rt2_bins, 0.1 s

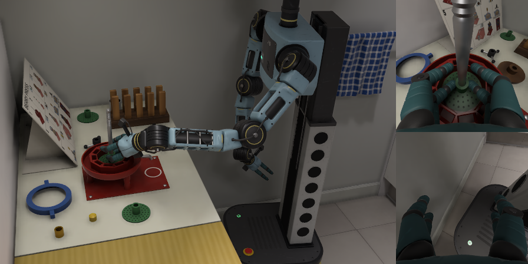R 44 -188 489, -51 -47 -72, -56 82 -13, 112, tips 19 -66 131, 19 66 131, -19 66 131, -19 -66 131. L 707 294 942, 71 -50 -50, -57 -82 0, 29, tips 19 23 131, 19 -23 131, -19 -18 131, -19 18 131. Base. Camera 593 1684 1857, -11 -85 -52, -99 11 3

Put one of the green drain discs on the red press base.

0 128 128 128 128 128 128 0 128 128 128 128 128 128 128 128 128 128 128 128 127 129 128 128 128 128 189 128 128 128 128 128 128 128 122 130 128 136 130 128 128 128
